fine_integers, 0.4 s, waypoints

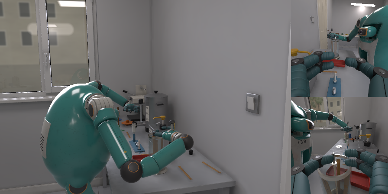R 350 -219 232, 0 100 1, 100 0 1, 22, tips 0 -20 129, 12 18 130, -12 19 130. L 415 251 255, -26 -96 0, -96 26 1, 21, tips 0 20 129, 12 -18 131, -12 -18 131. Base. Camera -356 -1368 614, 47 87 -15, 88 -48 -2
34997,-21943,23154,-12015,-12088,-12169,2179,0,-2035,12911,1152,1841,13043,-1151,1868,13037,41538,25094,25532,10162,-13212,10059,2068,0,1958,12925,1152,-1816,13065,-1151,-1824,13079,0,0,0

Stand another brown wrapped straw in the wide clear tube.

35466,-24294,24596,-12224,-12271,-12186,7125,0,-4585,14577,1151,4442,14648,-1151,4454,14644,41535,25086,25533,10162,-13212,10058,2054,0,1951,12927,1151,-1827,13058,-1152,-1811,13069,-7,8,-1
